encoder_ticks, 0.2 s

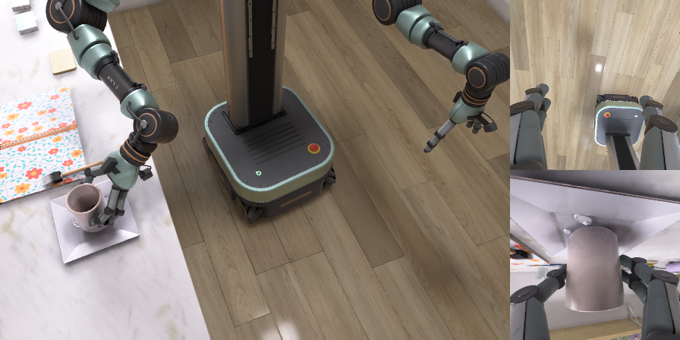R joints -21 58 106 0 -88 13, 367 -647 808, 11 -80 -59, 99 14 0, 67, tips 0 -44 145, 12 41 146, -12 39 146. L joints 24 0 77 0 -101 90, 545 237 715, 0 0 -100, 0 -100 0, 126, tips 0 75 145, 12 -74 147, -12 -74 147. Torso joints 650. Camera 957 -555 1685, -48 25 -84, 47 88 0
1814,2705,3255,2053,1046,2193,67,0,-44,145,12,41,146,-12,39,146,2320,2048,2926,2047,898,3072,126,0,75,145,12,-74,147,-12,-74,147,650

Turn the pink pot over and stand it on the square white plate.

1815,2700,3252,2049,1048,2191,52,0,-19,141,12,18,143,-12,19,143,2320,2048,2926,2048,898,3072,126,0,75,145,12,-74,147,-12,-74,147,650
